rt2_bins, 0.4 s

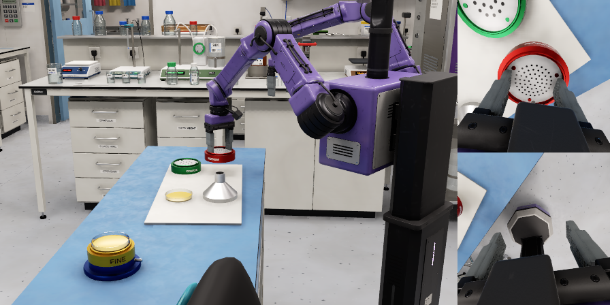R 509 -124 268, 0 0 -100, 0 -100 0, 94. L 552 153 98, 0 0 -100, -19 -98 0, 65. Camera -724 1392 606, 68 -68 -28, -71 -70 -1

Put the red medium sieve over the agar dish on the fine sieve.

0 128 128 128 128 128 128 0 96 199 134 128 128 128 61
